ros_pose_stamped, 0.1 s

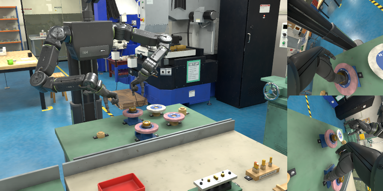R 452 -51 996, 37 15 -92, -37 93 0, 50, tips 12 -4 104, 13 82 105, 5 36 62, -9 34 55, -18 33 50. L 355 166 1013, 17 -14 -98, 93 34 11, 38, tips 13 -5 105, 13 -74 106, 5 -36 61, -8 -33 52, -18 -33 48. Base. Camera 1716 -663 1498, -80 52 -30, 55 84 -2
right_pose: {position: {x: 0.4522, y: -0.0505, z: 0.9959}, orientation: {x: -0.182, y: 0.962, z: 0.038, w: 0.202}}
right_gripper: {position: 0.0505}
right_thumb: {thumb_x: 0.0122, thumb_y: -0.0039, thumb_z: 0.1043}
right_index: {index_x: 0.0126, index_y: 0.0820, index_z: 0.1053}
right_middle: {middle_x: 0.0050, middle_y: 0.0363, middle_z: 0.0622}
right_ring: {ring_x: -0.0087, ring_y: 0.0343, ring_z: 0.0550}
right_little: {little_x: -0.0182, little_y: 0.0326, little_z: 0.0499}
left_pose: {position: {x: 0.3553, y: 0.1660, z: 1.0125}, orientation: {x: 0.573, y: 0.812, z: -0.009, w: 0.109}}
left_gripper: {position: 0.0377}
left_thumb: {thumb_x: 0.0130, thumb_y: -0.0046, thumb_z: 0.1046}
left_index: {index_x: 0.0132, index_y: -0.0737, index_z: 0.1056}
left_middle: {middle_x: 0.0052, middle_y: -0.0362, middle_z: 0.0609}
left_ring: {ring_x: -0.0084, ring_y: -0.0331, ring_z: 0.0524}
left_little: {little_x: -0.0181, little_y: -0.0326, little_z: 0.0482}
base: {forward: 0.0000, left: 0.0000, turn_left: 0.000}

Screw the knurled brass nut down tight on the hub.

right_pose: {position: {x: 0.4523, y: -0.0506, z: 0.9960}, orientation: {x: -0.182, y: 0.962, z: 0.037, w: 0.202}}
right_gripper: {position: 0.0507}
right_thumb: {thumb_x: 0.0122, thumb_y: -0.0040, thumb_z: 0.1043}
right_index: {index_x: 0.0126, index_y: 0.0824, index_z: 0.1053}
right_middle: {middle_x: 0.0050, middle_y: 0.0363, middle_z: 0.0616}
right_ring: {ring_x: -0.0087, ring_y: 0.0343, ring_z: 0.0549}
right_little: {little_x: -0.0179, little_y: 0.0326, little_z: 0.0500}
left_pose: {position: {x: 0.3394, y: 0.1977, z: 1.0403}, orientation: {x: 0.634, y: 0.755, z: -0.017, w: 0.167}}
left_gripper: {position: 0.0375}
left_thumb: {thumb_x: 0.0127, thumb_y: -0.0047, thumb_z: 0.1046}
left_index: {index_x: 0.0123, index_y: -0.0736, index_z: 0.1056}
left_middle: {middle_x: 0.0048, middle_y: -0.0364, middle_z: 0.0621}
left_ring: {ring_x: -0.0085, ring_y: -0.0332, ring_z: 0.0537}
left_little: {little_x: -0.0181, little_y: -0.0329, little_z: 0.0494}
base: {forward: 0.0001, left: 0.0000, turn_left: 0.000}
